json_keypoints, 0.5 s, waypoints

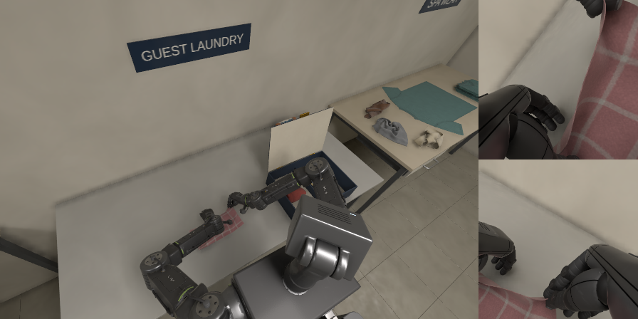R 501 -48 94, 5 36 -93, 97 21 13, 0, tips 11 36 105, 19 42 105, 3 43 107, -11 39 102, -23 40 92. L 510 66 19, 8 8 -99, -99 9 -7, 40, tips 13 -13 105, 18 -66 105, 3 -66 105, -10 -66 102, -24 -67 92. Base. Camera 29 197 1116, 55 -32 -77, -46 -89 5
{"right": {"points": [494.6, -90.7, 205.6, 491.0, -49.9, 92.3, 510.4, -45.7, 95.0], "thumb": [11.3, 36.4, 105.3], "index": [19.1, 41.6, 105.2], "middle": [3.2, 43.1, 106.6], "ring": [-10.9, 38.6, 102.4], "little": [-23.3, 39.9, 91.9]}, "left": {"points": [501.1, 56.5, 137.9, 480.9, 68.9, 16.6, 540.1, 63.6, 20.8], "thumb": [12.6, -13.3, 104.5], "index": [17.9, -65.5, 105.5], "middle": [3.4, -65.5, 105.4], "ring": [-10.4, -65.5, 102.0], "little": [-23.5, -67.0, 91.5]}, "base": [0.0, 0.0, 0.000]}

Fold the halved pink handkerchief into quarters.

{"right": {"points": [494.7, -90.5, 205.6, 491.0, -49.8, 92.4, 510.4, -45.6, 95.0], "thumb": [13.9, 50.4, 100.2], "index": [17.4, 34.9, 102.5], "middle": [3.8, 37.5, 103.8], "ring": [-10.9, 38.8, 102.3], "little": [-23.2, 39.9, 91.9]}, "left": {"points": [500.0, 59.9, 135.4, 480.2, 82.2, 15.4, 539.8, 78.4, 19.8], "thumb": [12.7, -13.1, 104.5], "index": [17.8, -65.7, 105.5], "middle": [3.4, -65.6, 105.4], "ring": [-10.3, -65.7, 102.0], "little": [-23.5, -67.1, 91.5]}, "base": [0.0, 0.1, 0.000]}
